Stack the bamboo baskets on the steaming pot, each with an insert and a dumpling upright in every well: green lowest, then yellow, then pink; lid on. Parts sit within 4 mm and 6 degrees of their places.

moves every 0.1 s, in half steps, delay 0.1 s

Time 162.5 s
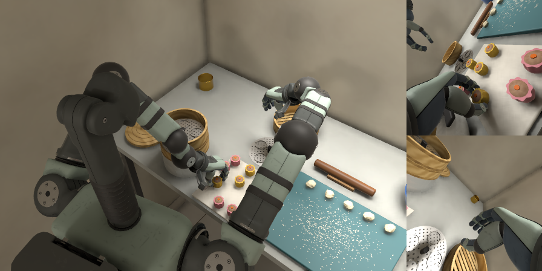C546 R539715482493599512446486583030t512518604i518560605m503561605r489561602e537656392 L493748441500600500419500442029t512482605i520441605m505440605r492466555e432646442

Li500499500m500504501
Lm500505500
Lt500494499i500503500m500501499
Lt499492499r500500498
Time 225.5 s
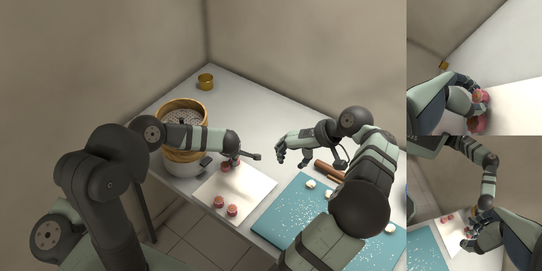C546 R541690408487599505408486537034t513516604i518562606m503563605r489563602e550636336 L509748462500600500489500401027t513481604i520441605m505442605r492466555e453664412

Lm500502499
Lt501495500r500500498
L497488500r500500498
L496466502498500499500r500500498
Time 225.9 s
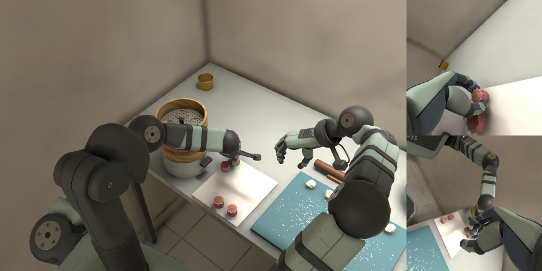C546 R541690408487599505408486537034t513516604i518562606m503563605r489563602e550636336 L509748462500600500489500401025t513479604i520442605m505442605r492466552e453664412

L494442500
L492422501500498500500t500495499i500504500m500503500r500499498
L490406502500494500500
L486398504500494500500
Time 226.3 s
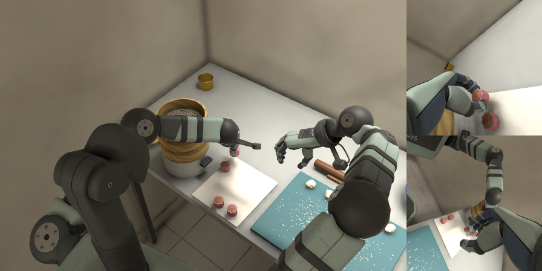C546 R541690408487599505408486537034t513516604i518562606m503563605r489563602e550635336 L508734463500600500490500401024t513479604i520442605m505442605r492466550e451657411

L482394503500494500500t500494499i500505499m500504499r500499499
L478394505500494500500
L471396507500494500500
L462400510500494500500e479466487
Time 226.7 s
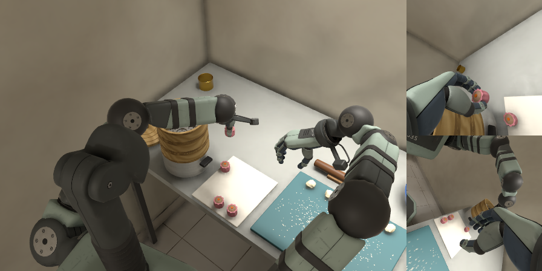C546 R541690408487599505408486537034t513516604i518562606m503563605r489563602e550636336 L504712464500600500494500400023t512479605i520444605m505443605r492465549e447646406

L451408514500494500500
L439418519500492500500
L425440523500492500500t501493498i499503499m500502499
L414474524500494500500
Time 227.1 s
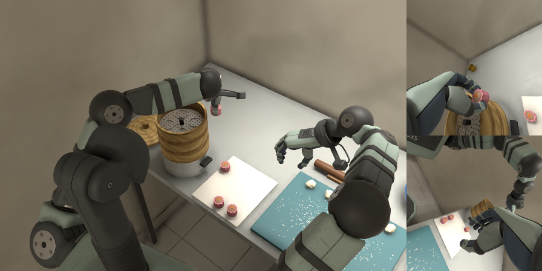C546 R541690408487599505408486537034t513516604i518562606m503563605r489563602e550636336 L493693467500600500499500400023t512479605i520444605m505444605r492465549e440637403

L421504522500496500500
L440522517500496500500
L464524508
hold
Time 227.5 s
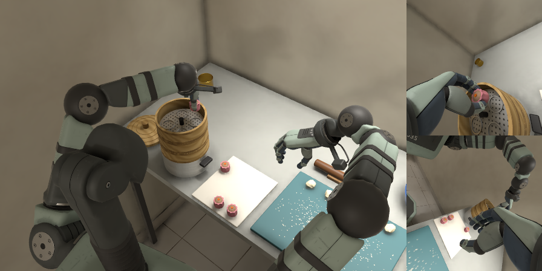C546 R540690408487599505408486537034t513516604i518562606m503563605r489563602e550636336 L479694472500600500503500400022t512478604i520443605m505443605r492465549e428634406

L497502497
hold
hold
hold
L500516494
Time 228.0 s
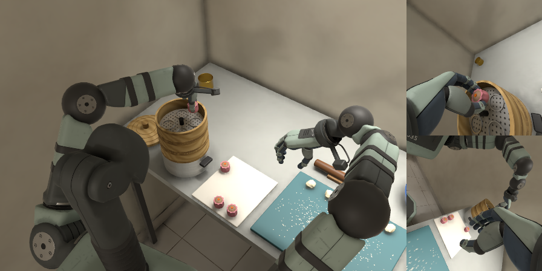C546 R541690408487599505408486537034t513516604i518562606m503563605r489563602e550636336 L478695472500600500503500400022t512478604i520443605m505443605r492465549e426634407

L501536490
L499544492
L498542496
L498536499
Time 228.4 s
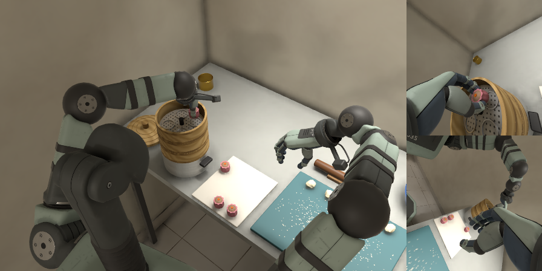C546 R541690408487599505408486537034t513516604i518562606m503563605r489563602e550636336 L478701471500600500503500400022t512478604i520443605m505443605r492465549e426636409

L498526499t502495499m500503499
L497514497
L497504497
hold
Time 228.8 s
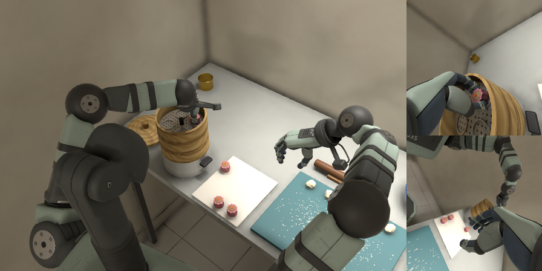C546 R541690408487599505408486537034t513516604i518562606m503563605r489563602e550636336 L478707471500600500503500400022t513478604i520444605m505444605r492465549e426638411

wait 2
Lt500497500i500501500m500501500
L498500499t500499500i500499500m500499500
Lt500501500
Li500499500m500499500
Lt500501500i500499500m500499500
L497498497t500501500i500499500m500498500
Lt500505500i500495500m500495500
L498494499t500509500i500492500m500491500r500501503
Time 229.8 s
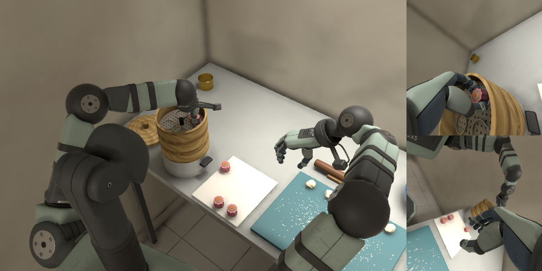C546 R541690408487599505408486537034t513516604i518562606m503563605r489563602e550636336 L479708471500600500503500400026t513480604i520441605m506442605r492465549e426638411

L498476499i500492500r500501504
L498456499r500501505
L504448493r500501504
L515450486500502500500
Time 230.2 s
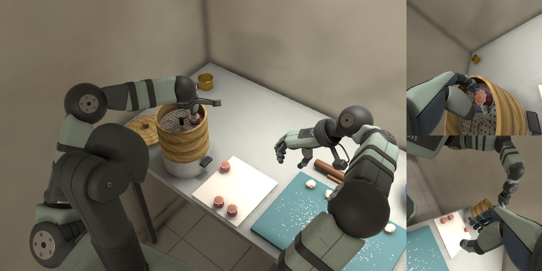C546 R541690408487599505408486537034t513516604i518562606m503563605r489563602e550636336 L479703471500600500503500400043t513488604i520433605m506433605r492466552e426636409

L540464471500508500500
L565480455500512500500r500500501
L578510446500512500500
L577538447500512500500e551524499
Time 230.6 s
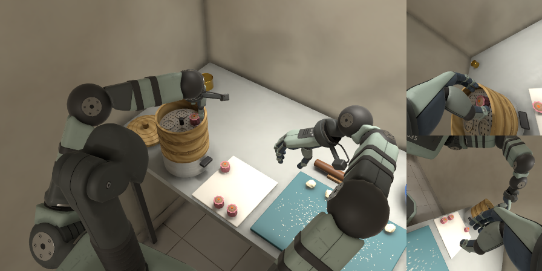C546 R540690408487599505408486537034t513516604i518562606m503563605r489563602e550636336 L487695465500600500498500400044t513489604i520433605m506433605r492466555e431633404

L555568460500512500500
L531590476498514499500
L512602489498514499500
L500606497500512500500
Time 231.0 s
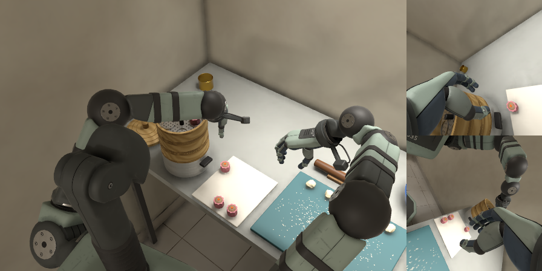C546 R541690408487599505408486537034t513516604i518562606m503563605r489563602e550636336 L500709457500600500488500401044t513489604i520433605m506433605r492466555e439639406

L497608497500512500500
L497602497498512499500
L497584497498512499500
L496562499501508498500
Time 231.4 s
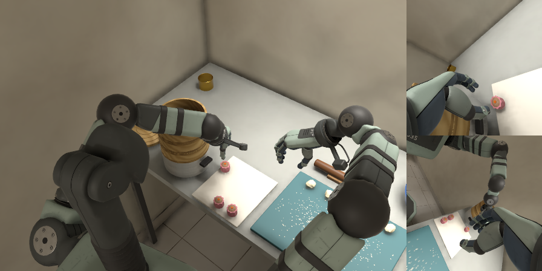C546 R541690408487599505408486537034t513516604i518562606m503563605r489563602e550635336 L500732456500600499479499402044t513489604i520433605m506433605r492466555e440649413

L496532499
hold
L498498499500500500500
hold
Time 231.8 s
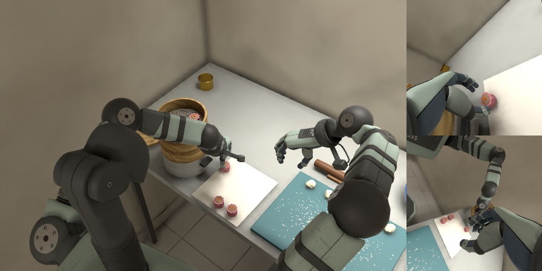C546 R541690408487599505408486537034t513516604i518562606m503563605r489563602e550635336 L500740456500600499476500403044t513489604i520433605m506433605r492466555e441653415

hold
hold
L496514499t500496500i500503500m500503500
L496530499t500495500i500505500m500504500
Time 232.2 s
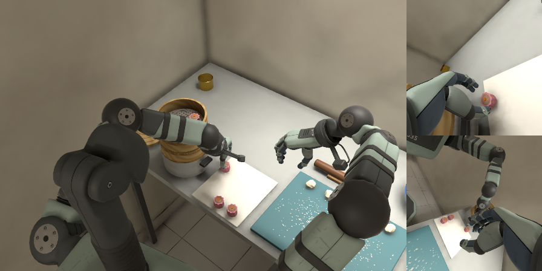C546 R541690408487599505408486537034t513516604i518562606m503563605r489563602e550635336 L500740456500600499476499403044t513489604i520433605m506433605r492466555e441653415

L498536499m500504500
L498530499t499496500i500505500m500504500
L497516497t499496500i500505500m500504500
L497504497m500504500
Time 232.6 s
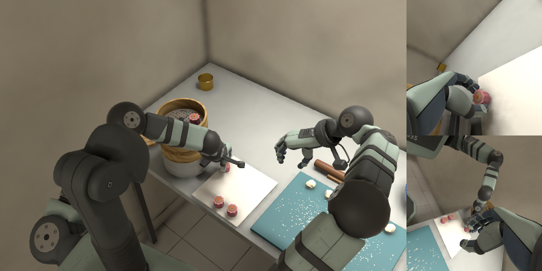C546 R541690408487599505408486537034t513516604i518562606m503563605r489563602e550635336 L500748456500600499476499403033t513484604i520439605m506438605r492466555e443657416

Lt500496500i500504500m500504500
Lt500496500i500505500m500504500
Lt500501500i500499500m500502500
Lt501496499i500501499
